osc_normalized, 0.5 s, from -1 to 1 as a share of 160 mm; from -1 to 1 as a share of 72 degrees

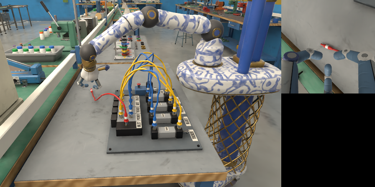R 695 28 858, 13 -52 -85, 13 86 -50, 29, tips 0 -23 133, 20 11 133, -19 11 133. Base. Camera 479 1047 1309, -5 -89 -45, -100 5 -1

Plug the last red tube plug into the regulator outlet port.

[0.038, -0.142, -0.095, -0.027, 0.108, 0.177, 0.59, 0.000, 0.000, 0.000, 0.000, 0.000, 0.000, 0.000, 0.000, 0.000, 0.000, 0.000, 0.000]
